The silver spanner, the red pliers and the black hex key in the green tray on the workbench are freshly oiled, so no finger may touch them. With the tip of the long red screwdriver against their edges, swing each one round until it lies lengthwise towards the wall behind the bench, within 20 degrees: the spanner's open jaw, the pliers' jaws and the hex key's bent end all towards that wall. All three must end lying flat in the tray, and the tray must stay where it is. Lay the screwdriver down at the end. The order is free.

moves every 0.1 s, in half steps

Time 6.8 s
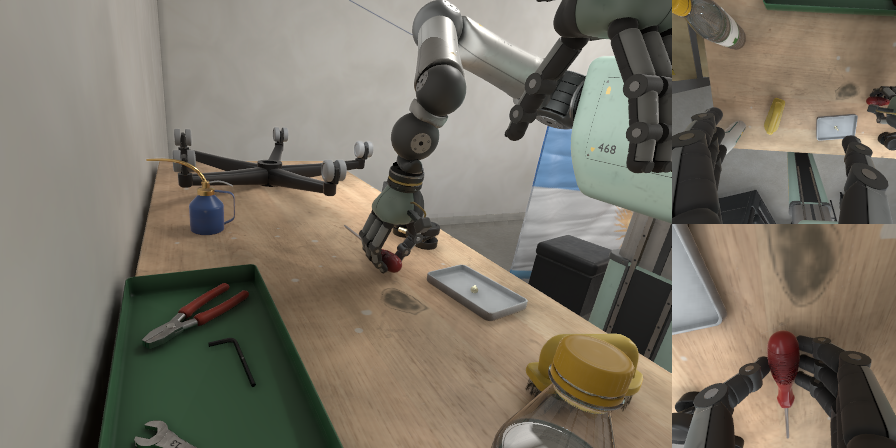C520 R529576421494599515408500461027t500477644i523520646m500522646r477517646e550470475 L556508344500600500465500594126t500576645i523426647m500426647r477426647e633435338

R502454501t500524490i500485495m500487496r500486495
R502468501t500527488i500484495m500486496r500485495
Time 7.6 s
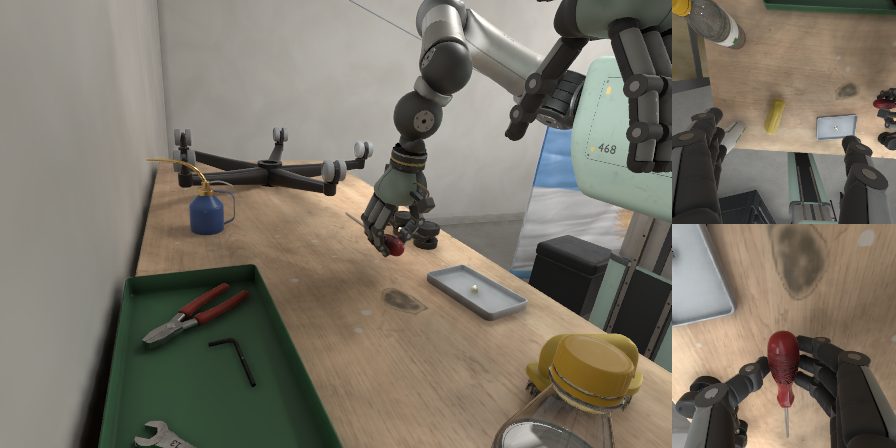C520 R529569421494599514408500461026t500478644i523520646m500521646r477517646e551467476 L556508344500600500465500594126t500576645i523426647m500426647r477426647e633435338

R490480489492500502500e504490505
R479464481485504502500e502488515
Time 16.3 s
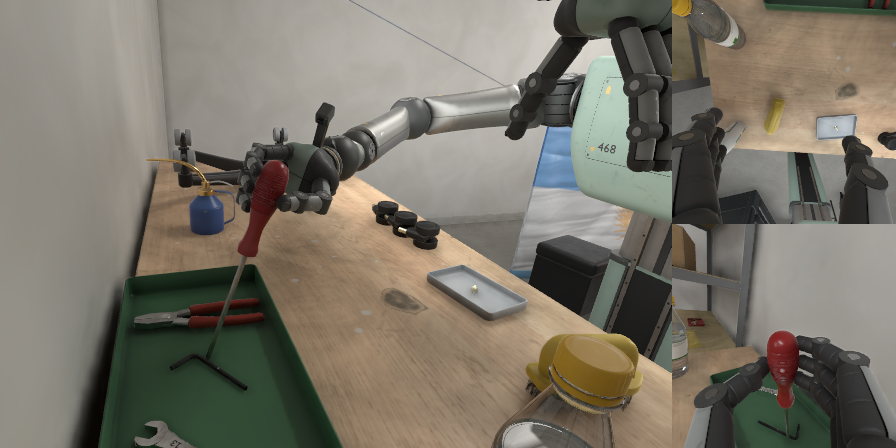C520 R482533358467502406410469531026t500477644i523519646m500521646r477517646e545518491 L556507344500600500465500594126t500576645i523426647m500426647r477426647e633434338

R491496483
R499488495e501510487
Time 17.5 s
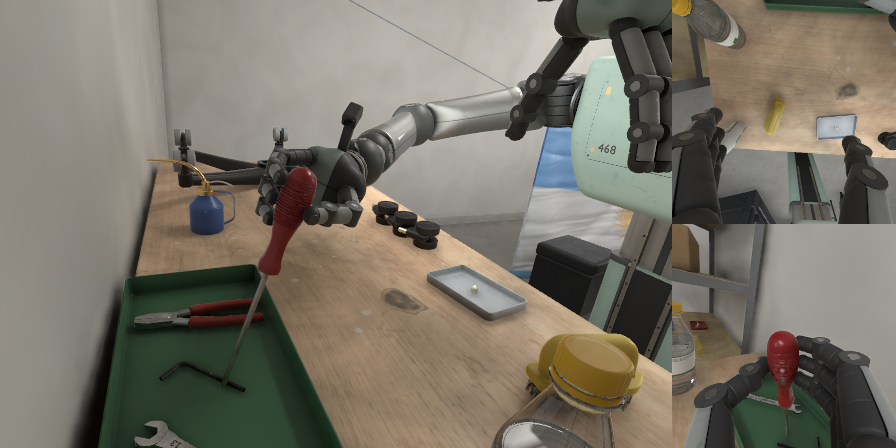C520 R491531346467502406410469531026t500477644i523519646m500521646r477517646e545521484 L556508344500600500465500594126t500576645i523426647m500426647r477426647e633435338

R508504526
R511498537
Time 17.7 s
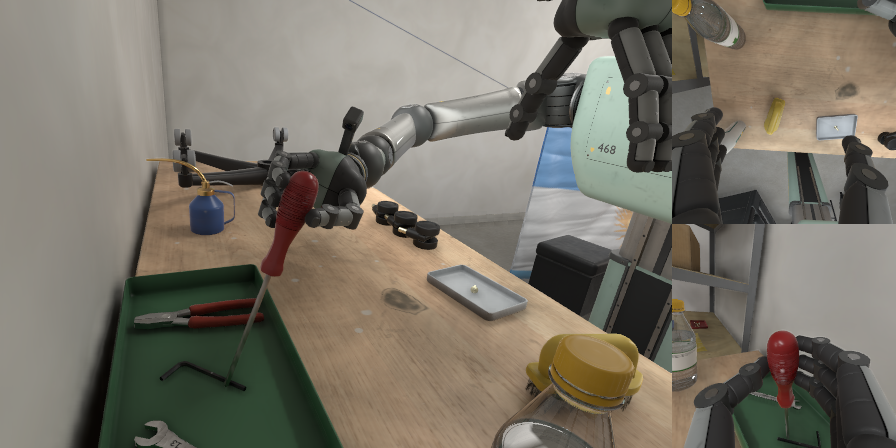C520 R491533348467502406410469531026t500477644i523519646m500521646r477517646e545522487 L556508344500600500465500594126t500576645i523426647m500426647r477426647e633435338

R508498545
R505496547
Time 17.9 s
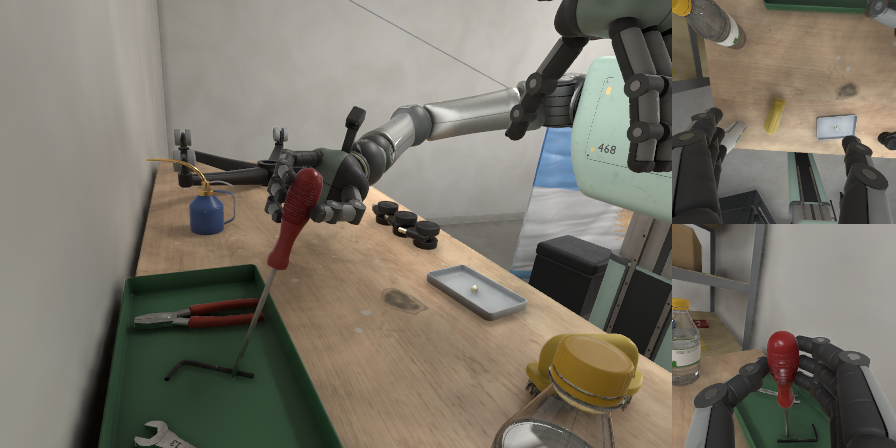C520 R492533352467502406410469531026t500477644i523519646m500521646r477517646e546522492 L556508344500600500465500594126t500576645i523426647m500426647r477426647e633435338

R500496547e503494539
R495498539e501494529
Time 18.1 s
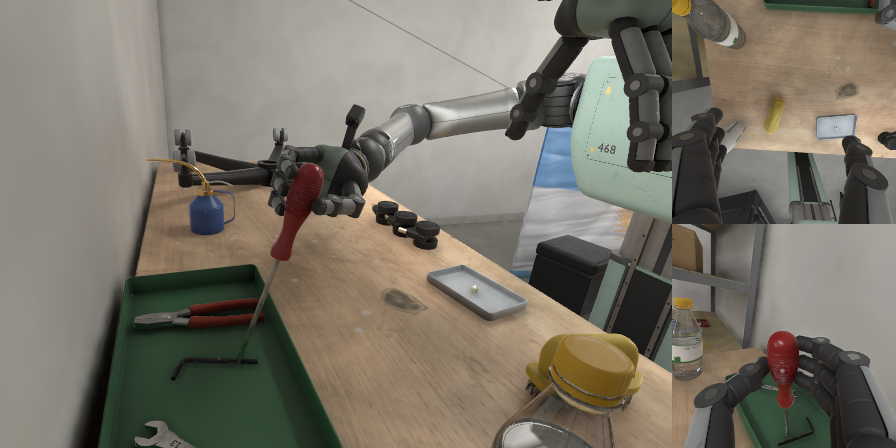C520 R492532358467502406410469531026t500477644i523519646m500521646r477517646e546522497 L557507344500600500465500594126t500576645i523426647m500426647r477426647e633434338

R495496527e501496517
R499486513
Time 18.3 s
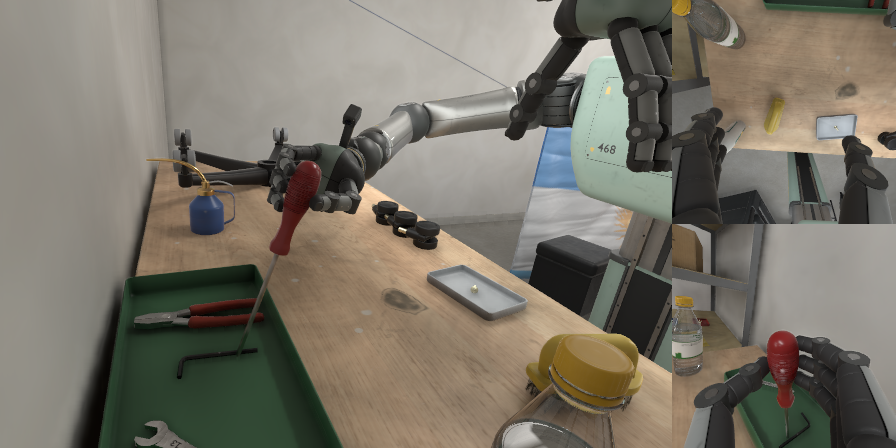C520 R491533361467502406410469531026t500477644i523519646m500521646r477517646e546521499 L556508345500600500465500594126t500576645i523426647m500426647r477426647e633435338

R504472498500498500500
R509470477500496500500
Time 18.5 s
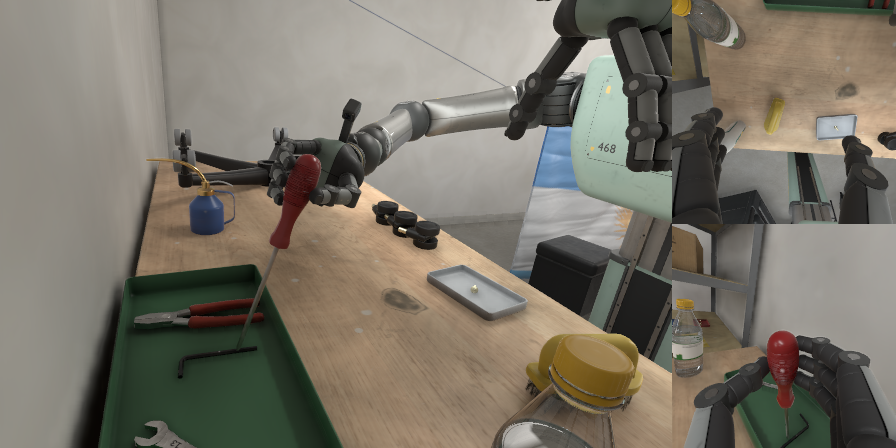C520 R491530362467502405410469530026t500477644i523519646m500521646r477517646e546520500 L556508344500600500465500594126t500576645i523426647m500426647r477426647e633434337

R515474460500496500500
R522486436500496500500e494494440
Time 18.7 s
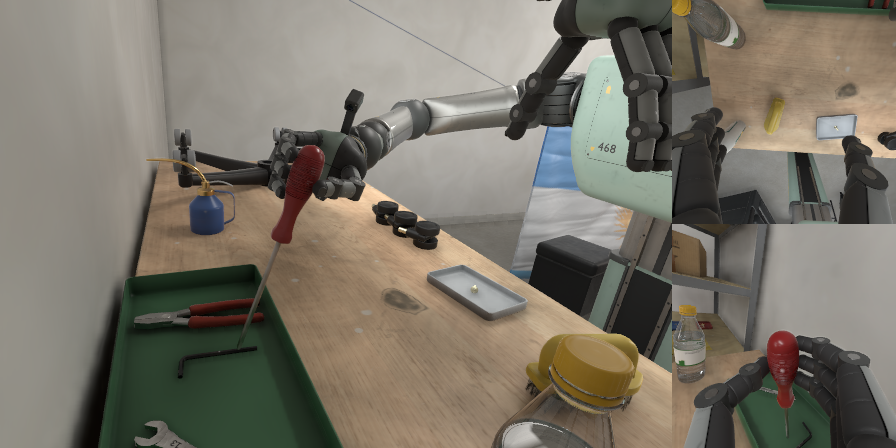C520 R492528359469502405409469529026t500477644i523519646m500521646r477517646e545519496 L556507345500600500465500594126t500576645i523426647m500426647r477426647e633434337

R526492418500494500500e494494420
R527498407500494500500e501500412
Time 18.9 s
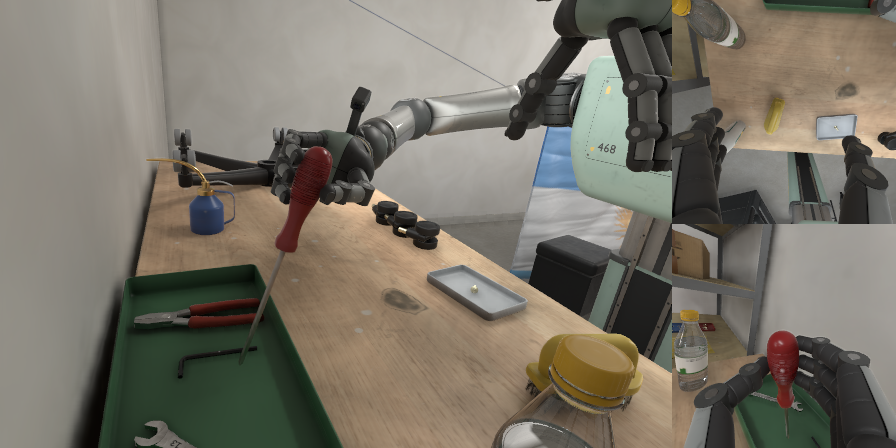C520 R495527349471502404409469527026t500477644i523519646m500521646r477517646e545518488 L556508345500600500465500594126t500576645i523426647m500426647r477426647e633435338

R527498407500494500500e506502408
R529498408500494500500e511500407
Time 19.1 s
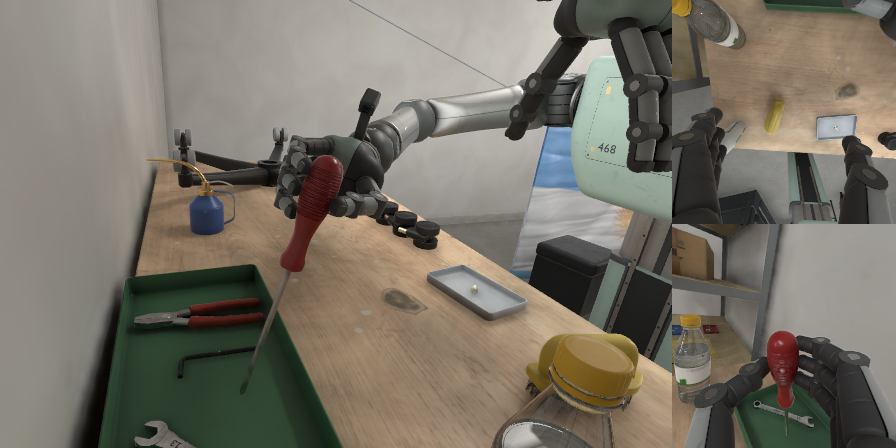C520 R497527341473502404408470525026t500477644i523519646m500521646r477517646e545519479 L556508344500600500465500594126t500576645i523426647m500426647r477426647e633435338

R531498409499494502500
R529498412499494502500
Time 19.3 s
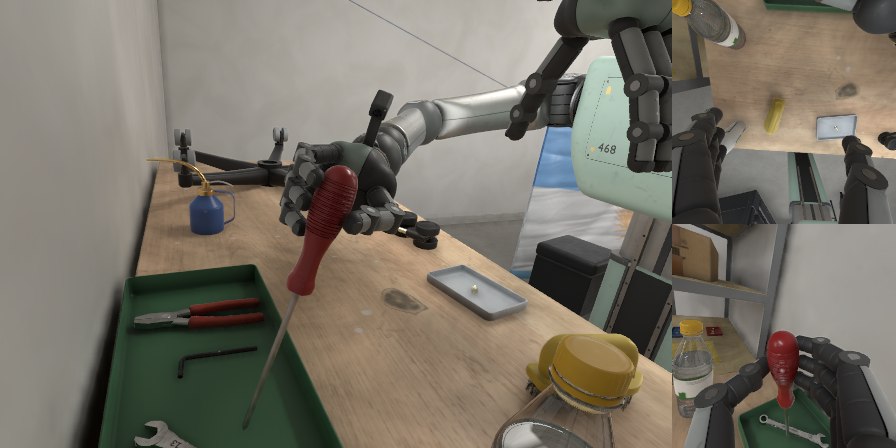C520 R500527328476502403407469522026t500477644i523519646m500521646r477517646e547519469 L556508344500600500465500594126t500576645i523426647m500426647r477426647e633434338

R524498424500496500500
R518496443500496500500
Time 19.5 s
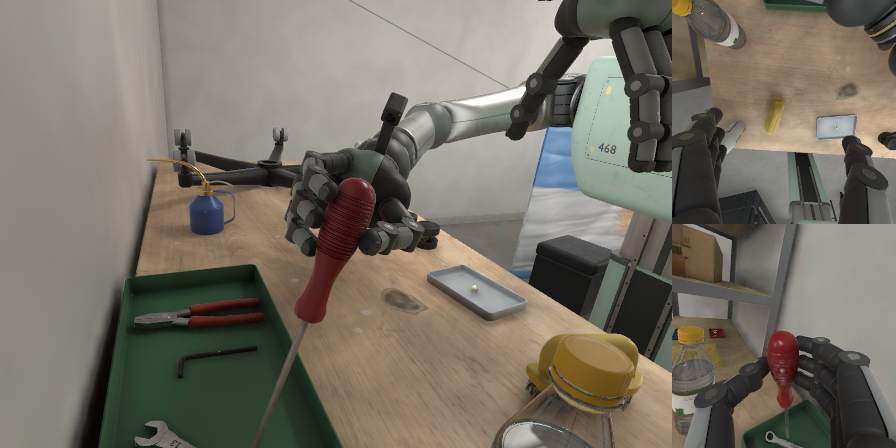C520 R503527319478502402407469520026t500477644i523519646m500521646r477517646e550519460 L557508344500600500465500594126t500576645i523426647m500426647r477426647e633434338

R511498467
R507496488
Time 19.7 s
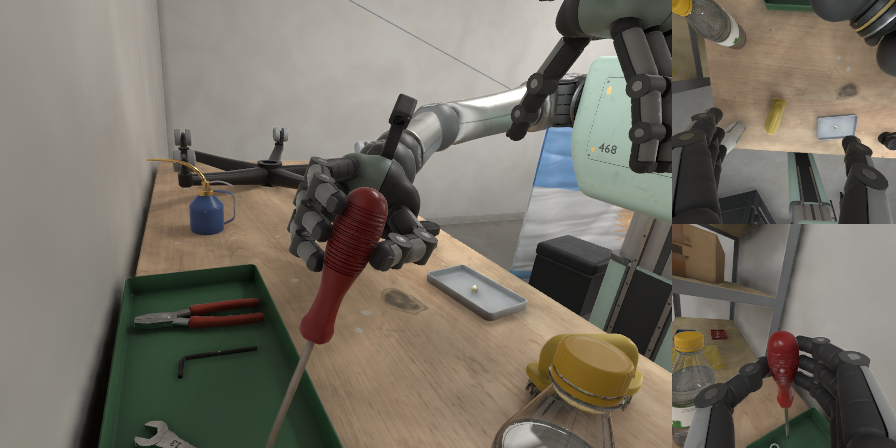C520 R504527314479502402407469519026t500477644i523519646m500521646r477517646e551519455 L557508344500600500465500594126t500576645i523426647m500426647r477426647e633434338

R504496500
hold
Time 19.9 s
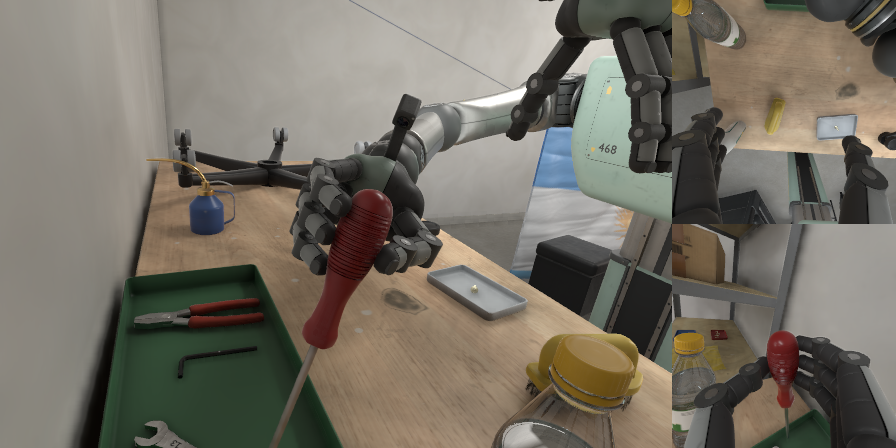C520 R504527314479502402407469519026t500477644i523519646m500521646r477517646e552519454 L557508344500600500465500594126t500576645i523426647m500426647r477426647e633434338

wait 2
Rt500528487
R501496505
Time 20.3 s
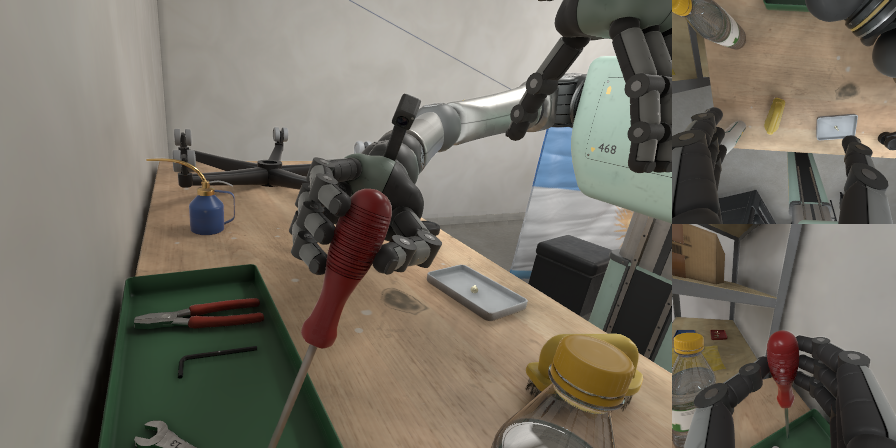C520 R504527314479502402407469520026t500477644i523519646m500521646r477517646e552519454 L557508344500600500465500594126t500576645i523426647m500426647r477426647e633435338

R500496507
hold
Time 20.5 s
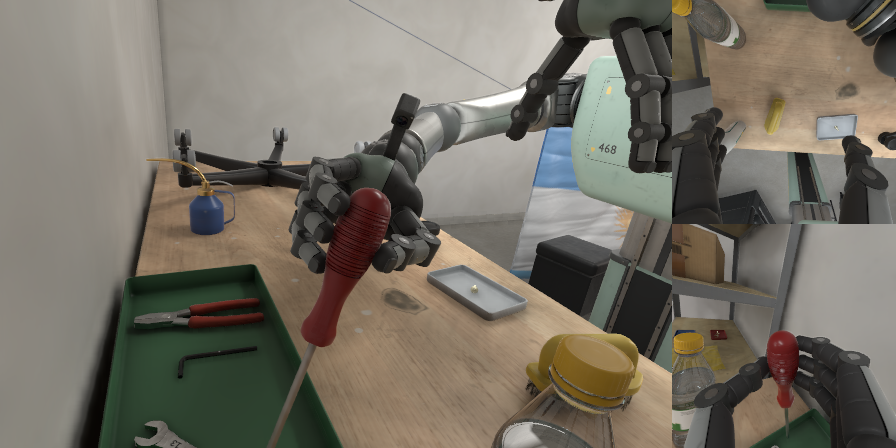C520 R504527314479502402407469520026t500477644i523519646m500521646r477516646e551519455 L557508344500600500465500594126t500576645i523426647m500426647r477426647e633435338

hold
hold
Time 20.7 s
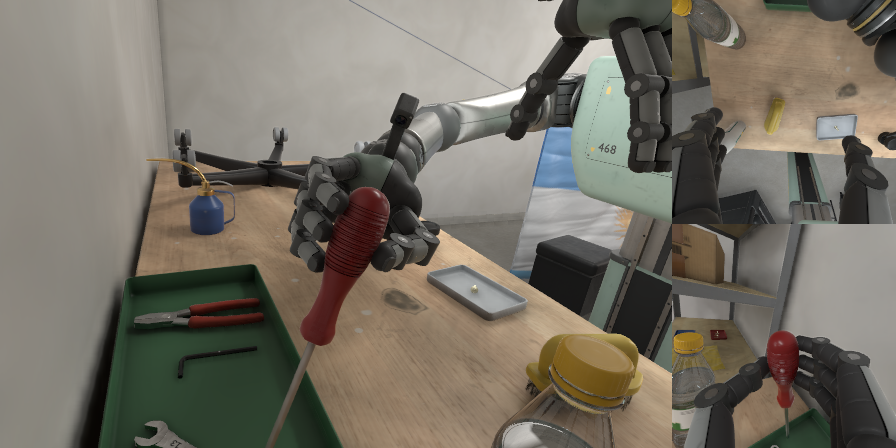C520 R504527314479502402407469520026t500477644i523519646m500521646r477516646e551519455 L557508344500600500465500594126t500576645i523426647m500426647r477426647e633435338

R504508505
R505520508
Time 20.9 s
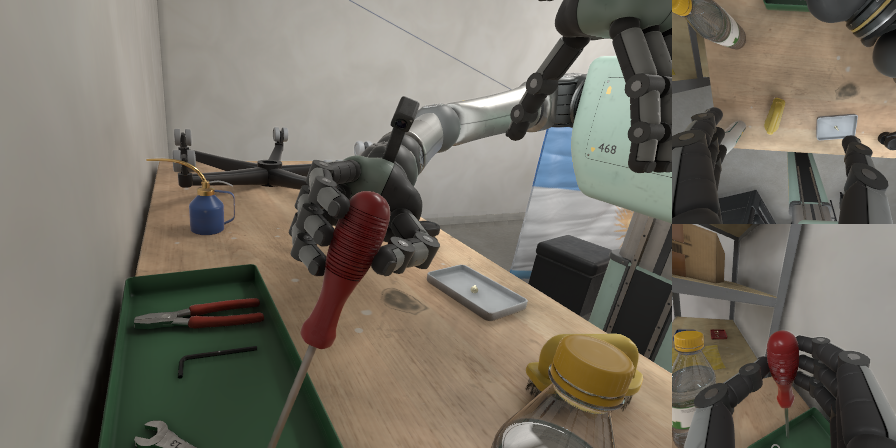C520 R504527314479502402407469520026t500477644i523519646m500521646r477516646e551519455 L557508344500600500465500594126t500576645i523426647m500426647r477426647e633435338

R505526508
R505522508
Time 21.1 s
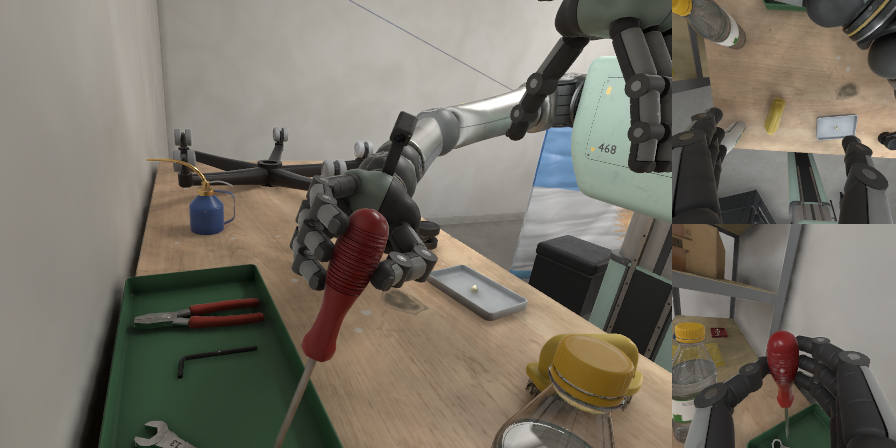C520 R504531315479502402407469520026t500477644i523519646m500521646r477516646e552521455 L557508344500600500465500594126t500576645i523426647m500426647r477426647e633435338

R508512514
R512502523
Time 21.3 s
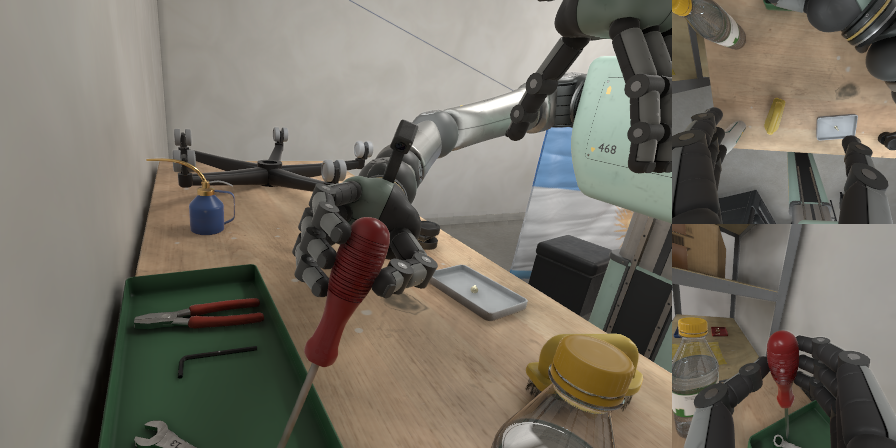C520 R505533316479502402407469520026t500477644i523519646m500521646r477516646e551523457 L556508344500600500465500594126t500576645i523426647m500426647r477426647e633435338

R516496535
R518496543
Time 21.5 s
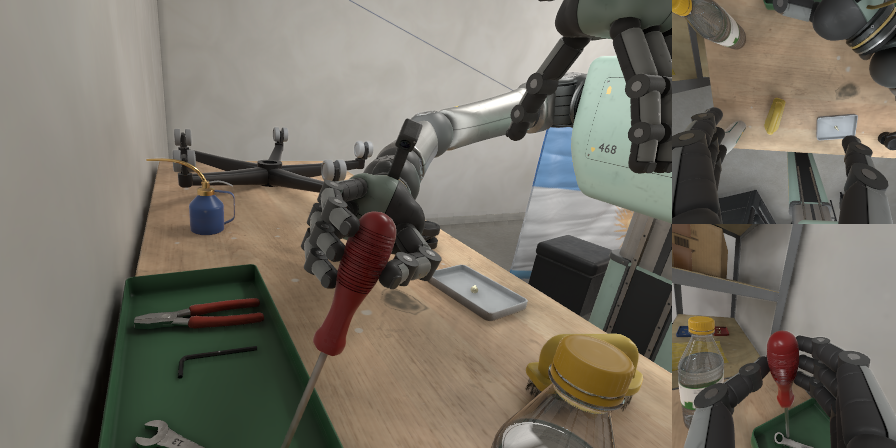C520 R507532320479502402407469520026t500477644i523519646m500521646r477516646e550523461 L557508344500600500465500594126t500576645i523426647m500426647r477426647e633435338

R517496545
R516496544
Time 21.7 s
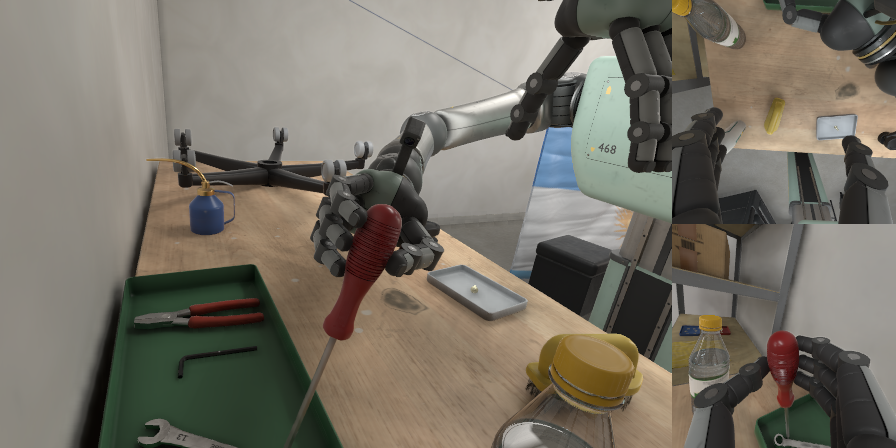C520 R509532325479502402407469520026t500477644i523519646m500521646r477516646e549524467 L557508344500600500465500594126t500576645i523426647m500426647r477426647e633435338

R513498545
R510498546
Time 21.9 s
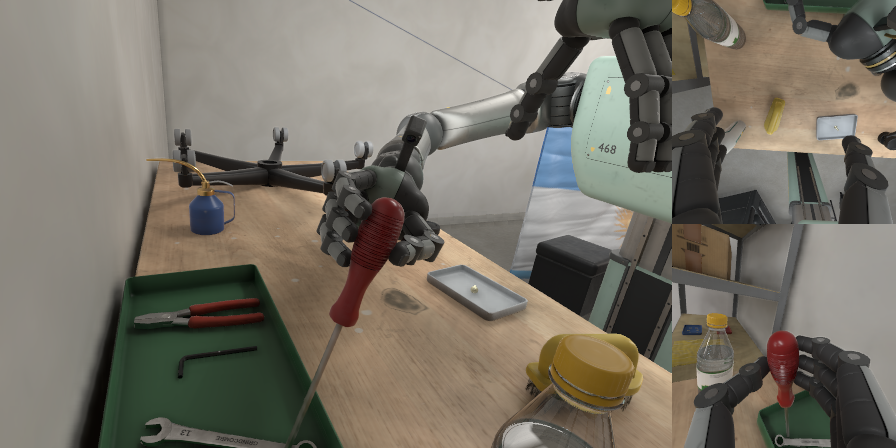C520 R510532329479502402407469520026t500477644i523519646m500521646r477516646e548525472 L557508344500600500465500594126t500576645i523426647m500426647r477426647e633435338

R507498539
R504496528
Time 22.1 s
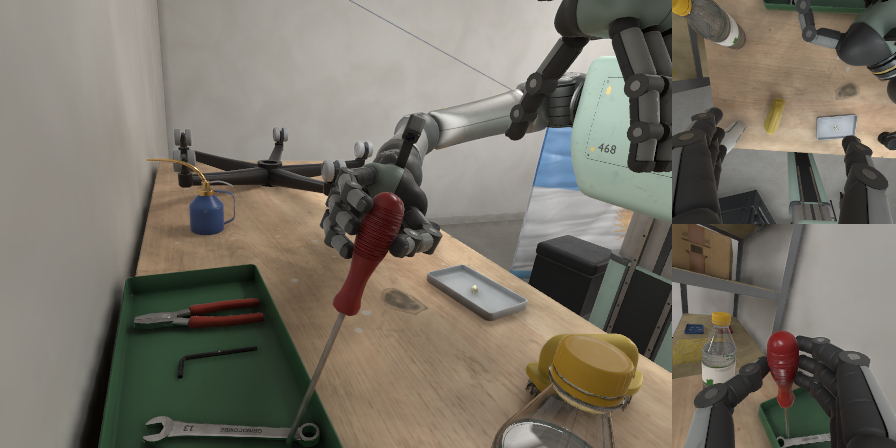C520 R510532333479502402407469520026t500477644i523519646m500521646r477516646e547526477 L557508344500600500465500594126t500576645i523426647m500426647r477426647e633435338

R502484513
R500472500
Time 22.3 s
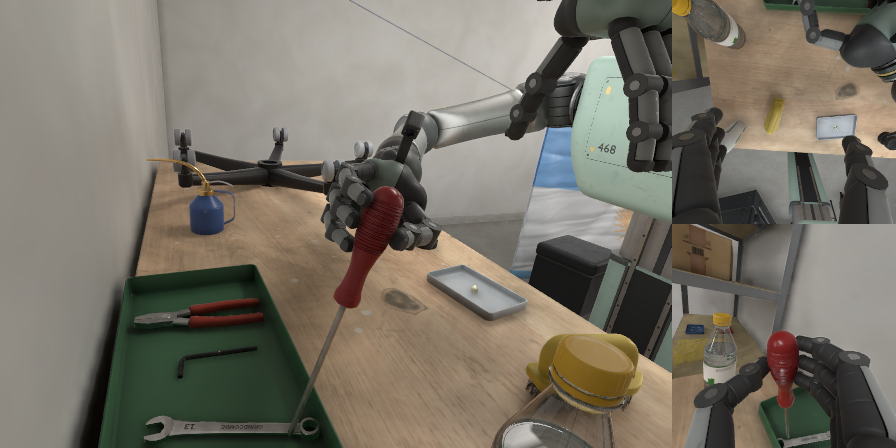C520 R510532334479502402407469520026t500477644i523519646m500521646r477516646e547525478 L556508344500600500465500594126t500576645i523426647m500426647r477426647e633435338

R487468499
R468476507
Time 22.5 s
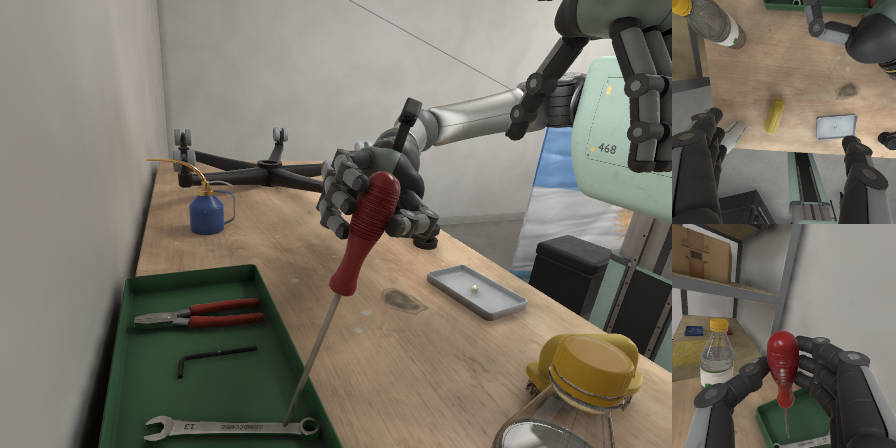C520 R508528334479502402407469520026t500477644i523519646m500521646r477516646e546524478 L557508344500600500465500594126t500576645i523426647m500426647r477426647e633435338

R440486518e497480493
R420494529
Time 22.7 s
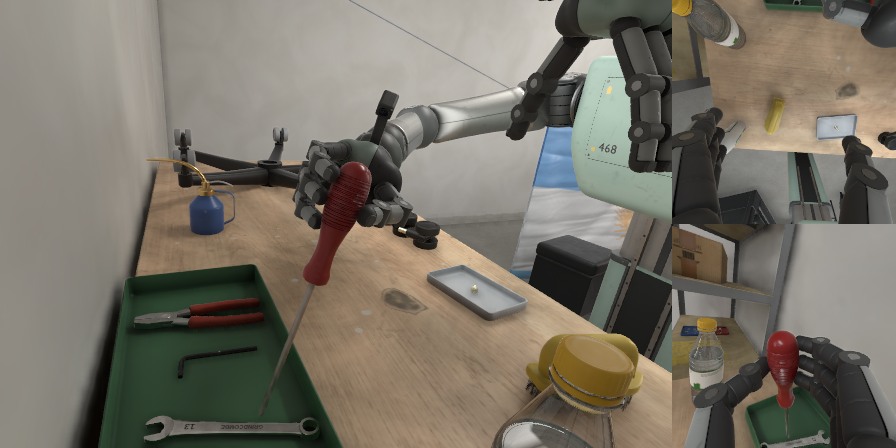C520 R500527336479502402407469520026t500477644i523519646m500521646r477516646e546522477 L557507344500600500465500594126t500576645i523426647m500426647r477426647e633434338

R411496533
R414500530
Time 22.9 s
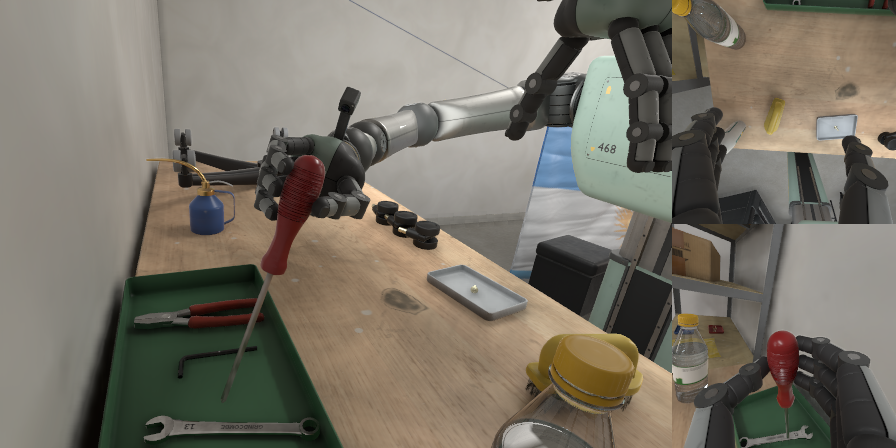C520 R490527339479502402407469519026t500477644i523519646m500521646r477516646e546520476 L556508344500600500465500594126t500576645i523426647m500426647r477426647e633434338

R436506522
R457516514
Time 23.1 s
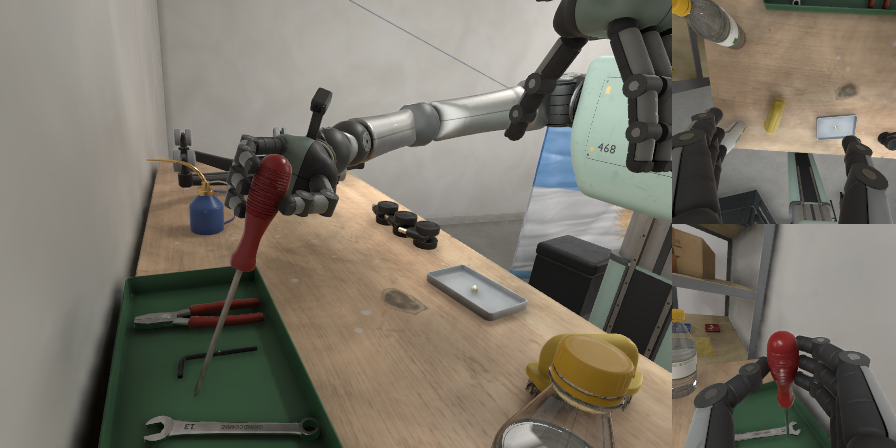C520 R484528341479502402407469519026t500477644i523519646m500521646r477516646e546520474 L556508344500600500465500594126t500576645i523426647m500426647r477426647e633434338

R479522504
R497524498
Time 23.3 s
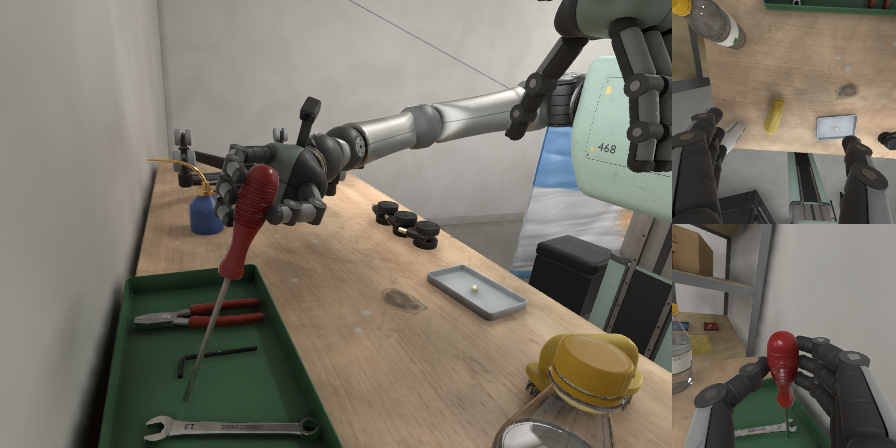C520 R482531341479502402407469519026t500477644i523519646m500521646r477516646e547521472 L556508344500600500465500594126t500576645i523426647m500426647r477426647e633434338

R502516492
R504506486
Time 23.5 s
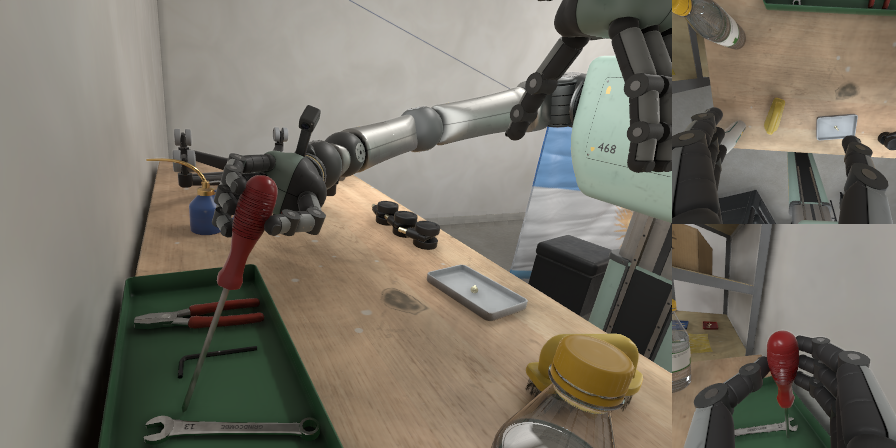C520 R482533340479502402407469519026t500477644i523519646m500521646r477516646e547522471 L556508344500600500465500594126t500576645i523426647m500426647r477426647e633434338

R505498475
R505496468
